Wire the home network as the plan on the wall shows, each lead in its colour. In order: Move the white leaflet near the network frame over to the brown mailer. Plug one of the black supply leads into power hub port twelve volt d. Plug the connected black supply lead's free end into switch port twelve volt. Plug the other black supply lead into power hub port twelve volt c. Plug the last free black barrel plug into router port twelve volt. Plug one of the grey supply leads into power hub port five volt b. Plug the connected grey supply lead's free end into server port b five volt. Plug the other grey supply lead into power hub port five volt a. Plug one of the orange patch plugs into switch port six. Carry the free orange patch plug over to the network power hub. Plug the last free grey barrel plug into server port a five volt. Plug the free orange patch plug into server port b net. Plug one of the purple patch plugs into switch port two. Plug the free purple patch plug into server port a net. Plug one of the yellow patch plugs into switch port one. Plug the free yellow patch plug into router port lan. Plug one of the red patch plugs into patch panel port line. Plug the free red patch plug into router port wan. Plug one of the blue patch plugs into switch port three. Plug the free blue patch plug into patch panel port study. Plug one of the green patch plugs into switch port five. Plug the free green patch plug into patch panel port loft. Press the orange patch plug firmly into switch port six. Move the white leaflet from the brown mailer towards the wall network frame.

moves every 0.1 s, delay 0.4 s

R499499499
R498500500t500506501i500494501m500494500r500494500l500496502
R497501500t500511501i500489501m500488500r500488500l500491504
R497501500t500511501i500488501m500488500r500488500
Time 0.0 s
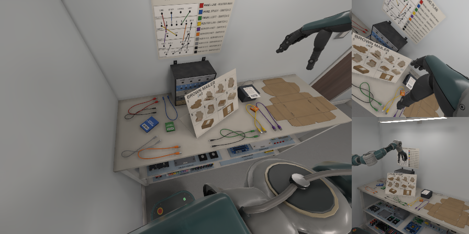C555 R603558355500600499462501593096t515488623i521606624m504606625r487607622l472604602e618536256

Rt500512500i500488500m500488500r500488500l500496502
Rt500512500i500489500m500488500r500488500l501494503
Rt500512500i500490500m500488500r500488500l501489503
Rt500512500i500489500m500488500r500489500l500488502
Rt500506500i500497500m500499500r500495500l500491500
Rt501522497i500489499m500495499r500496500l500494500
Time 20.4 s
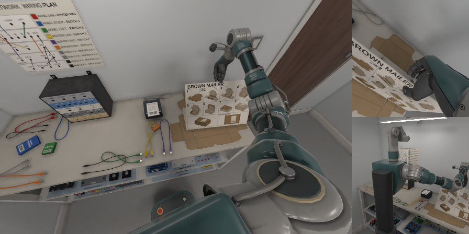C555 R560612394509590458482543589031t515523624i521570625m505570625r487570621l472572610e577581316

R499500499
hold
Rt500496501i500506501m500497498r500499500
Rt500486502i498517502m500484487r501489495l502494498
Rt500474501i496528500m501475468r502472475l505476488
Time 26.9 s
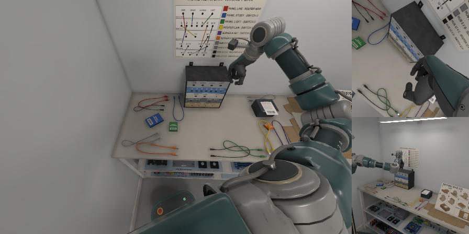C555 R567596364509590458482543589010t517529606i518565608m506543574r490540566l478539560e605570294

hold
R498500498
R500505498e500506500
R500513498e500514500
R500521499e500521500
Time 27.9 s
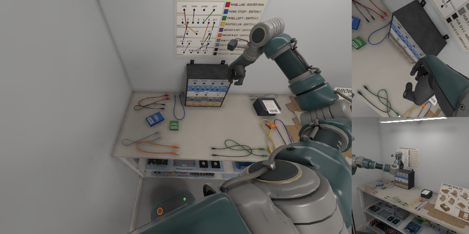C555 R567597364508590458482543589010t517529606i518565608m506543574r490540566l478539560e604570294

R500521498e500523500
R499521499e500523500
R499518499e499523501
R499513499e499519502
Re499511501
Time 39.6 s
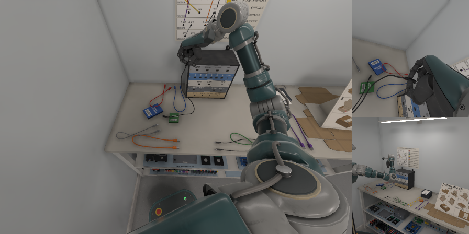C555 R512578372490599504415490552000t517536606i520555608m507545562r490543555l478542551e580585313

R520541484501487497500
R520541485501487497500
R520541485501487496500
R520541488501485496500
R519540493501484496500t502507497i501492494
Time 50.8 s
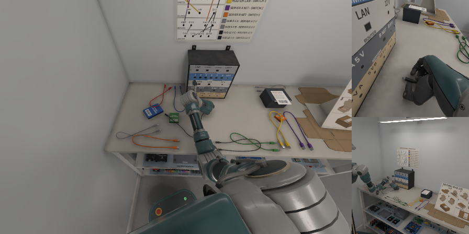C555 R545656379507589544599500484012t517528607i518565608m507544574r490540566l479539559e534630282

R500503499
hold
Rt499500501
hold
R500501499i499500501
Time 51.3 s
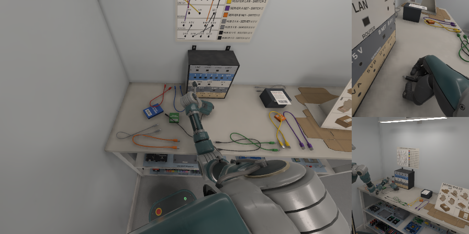C555 R546658380507589545599500484011t518529606i518565607m507544574r490540566l479539559e534630282

Rt499505501i500496501
Ri500495500
Rt500504500i501495500
Ri501495500
Ri501495500
R500501498t499502500i500495500
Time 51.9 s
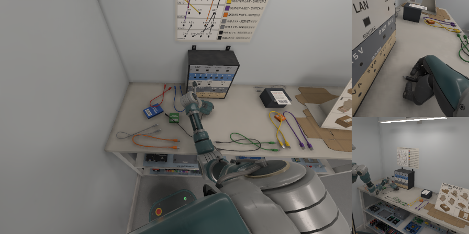C555 R546657380507589544599500484010t518530606i517565608m507544574r490540566l479539559e534630282

Rt499503500i500495500
Rt499500500i499500500
Rt500501499i501498499r500500499
Rt500503497i501496497m500500497r500500497l500500497
R499497498t500503498l501500497
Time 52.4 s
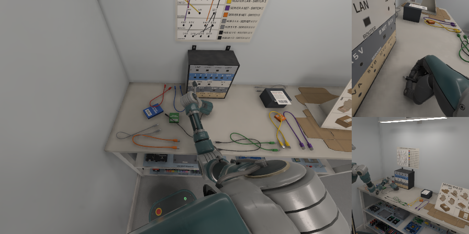C555 R546657380507589544599500484001t518534606i519556608m507544574r490540566l479539559e534630282

R499492498t500504499i500496498m500500497r500500497
R504485499501499501500t500502500i500497499m500500497r500500497l501501497
R511482499502498503500t500501500i500498500m500500497
R520484498502497505500m500500497r500501498l500501498e522501498
R525490497503496506500e529501494
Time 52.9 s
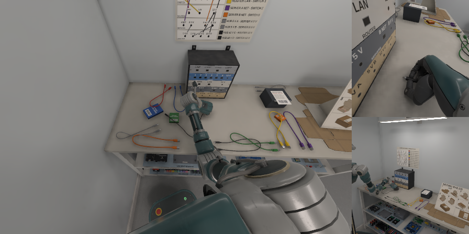C555 R546657379507589544599500484000t518535605i519555607m507544572r490540563l479539557e534630282

R526493498503495506500
R522495498503495506500
R514496498502497504500
hold
hold
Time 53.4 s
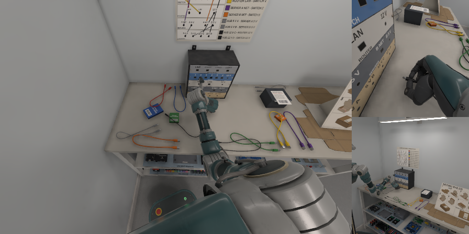C555 R552651379500588547599506488000t518535606i519555608m507544567r490541560l479540554e542630280

hold
hold
R512497502501498503500t500503499i500497498m500500501r500500501l500500501
R522495507502497505500t500506498i501494497r500501500
R523499513501499504500t501509496i502491495m500501499r500501498l500500499
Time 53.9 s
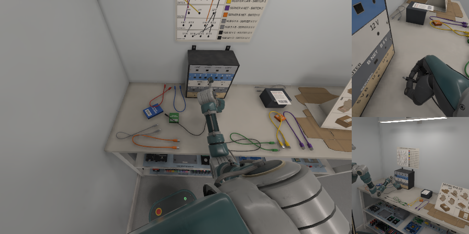C555 R558650379493587549599512493000t518535606i519555608m507544567r490541560l479540554e546630278

R515506517500501502500m500500497l500501498
R508507516500502500500t501509496i502491495m500500497r500501497
R505505512500502499500m500500497l500501498
R502502505m500501498r499501498
Ri499491494
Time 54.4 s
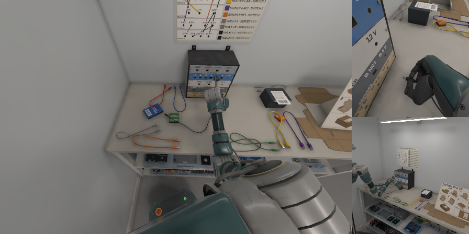C555 R564649382488586550598517495000t518536606i519555608m507544567r490542560l479540554e549629279

Rt502509495
hold
hold
R500500498
R500502495503499495500
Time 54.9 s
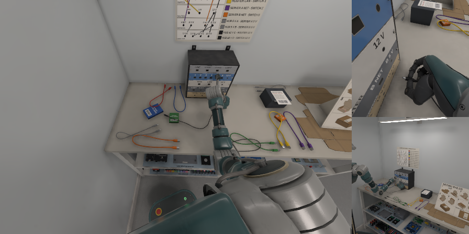C555 R567652387489586550598517493000t517536606i520554608m507545563r490543556l478542552e549627284

R499504491506498490500
R498506489507497487500t501510495i502490494l500500499e508507479
R498506490506498488500t501509496i502491495
R499508494
R499509497501499498500
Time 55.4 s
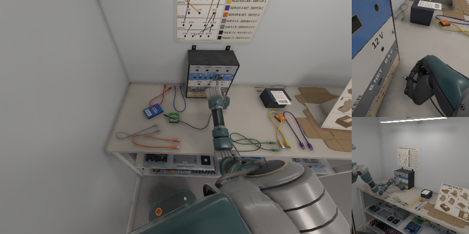C555 R568652387491586551599515493000t518536606i519554608m507545563r490543556l478542551e549628283

R500509499
R500508499
hold
Rt502510495i500489493
Rt502512494i500488492
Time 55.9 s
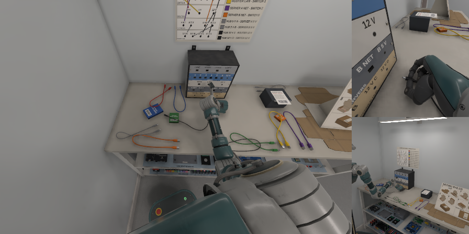C555 R567656384502582557600500497000t518536606i521554608m507545563r489543556l478542551e551631275

Rt502514492i501486490
Rt503516491i502484489
Rt503518489i503483487
R499498498t503519489i504482487
R499495498
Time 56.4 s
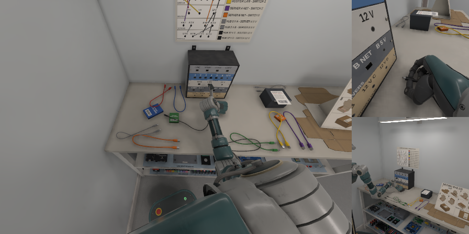C555 R568658384501582557600500497000t518536606i521554608m507545563r489543556l478542551e551631275

R499491499
R500489500t502514492i503486490m500500499r500500499
R500488502500500501500t501510495i502490494m500501498r500501499l500501499
R500488504498500504500t501509496i502491495m500501499l500501500
R501490509495500508500i501491494
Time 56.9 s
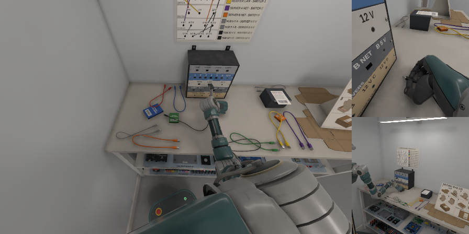C555 R567657384501582557600500497000t519536606i519554608m507545563r489543556l478542551e551631275

R501493511493500511500
R501495511493500511500
R500496508495499508500
R500497503498499504500
R500498500499500502500
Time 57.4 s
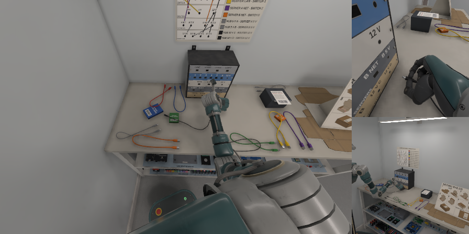C555 R568652386497584554600506497000t519536606i520554608m507546562r490544555l477542550e551629279

hold
R500499499500500500500
R500500498
R499502493503500495500e505504491
R498505487507501490500
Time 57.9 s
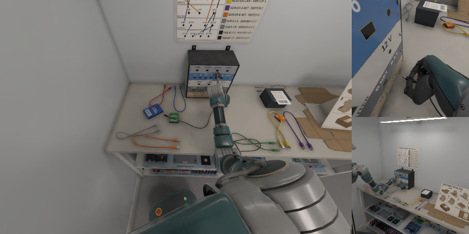C555 R568651389486587548598518497000t519536606i519554608m507546562r490544555l477543550e550626286

R497508484508501487500
R497508485508500488500
R498509491505500492500
R499510496
R500509499
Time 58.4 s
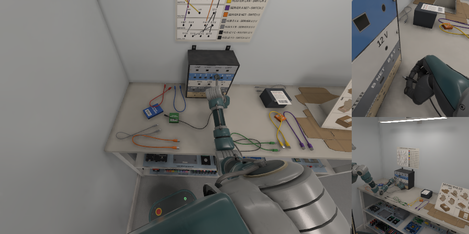C555 R568652387492586551599511497000t519536606i519554608m507546562r490544555l477543550e551628282

R500508499
R500505498
Ri502490494m500499501r500499500
R500503498500500500500t501512494i503488492l501499501
Rt501514493i503486491
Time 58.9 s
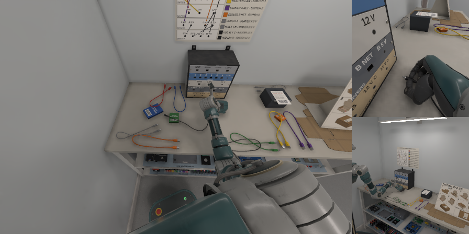C555 R567657384502582557600500497000t519536606i519554608m507546562r490544555l477543550e551631275

Rt501513493i503487491
R499502498t500505498i501494497l500501500
R499501498t500499500i501500500
Ri500501500
R500501497t500498500i500502500
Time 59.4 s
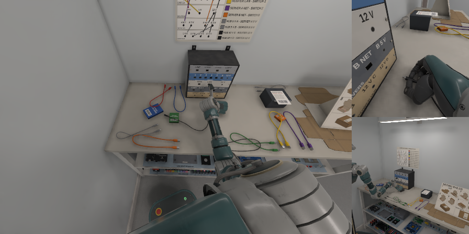C555 R568657384502582557600500497000t519536606i519554608m507545563r490543556l478542551e551631275

Rt499502500i500499500m500499508r500498507l501497506
Rt498504499i500496499m499499510r500497509l501497508
Rt499507497i501494497m499499505r500499505l501498504
R500499498m500500497r500501498l500501498
R500496498m500500497r500500497l501501498
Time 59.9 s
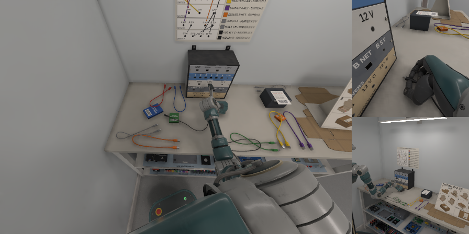C555 R568657384502582557600500497002t519533607i519556608m507545563r490543556l478542551e551631275

R500492497t501504498i501496497m500500497r500501497l501501498
R499489497t500503499i500497498m500500497r500501498l500501498
R499488499500500501500t500502499m500501499l500500499
R500488503499500503500i500497499r500500501
R501490508498500507500m500500502l500499501
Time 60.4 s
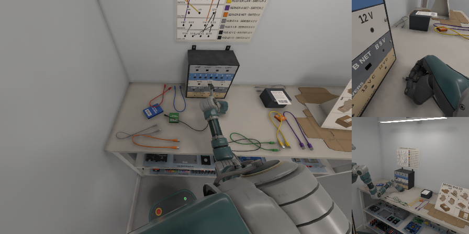C555 R568657383502582557600500497000t518535606i519555608m506543568r490541560l479540554e551631274

R501492514496500510500
R501495514495500511500e502490523
R501495512496499509500
R501497506498500506500
hold
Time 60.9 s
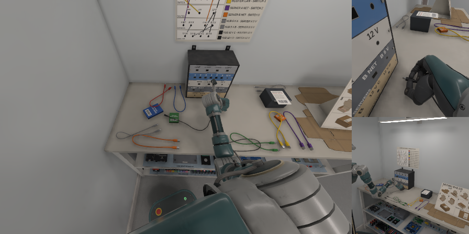C555 R568652385496583555600507497000t518535606i519555608m506544567r490541560l478540554e551630277

hold
hold
R499499503501500500500
R499499507t501505498i501495497m500500501l501500501
R499498509501501500500t502508496i502492495m500500499r500500499l501501500
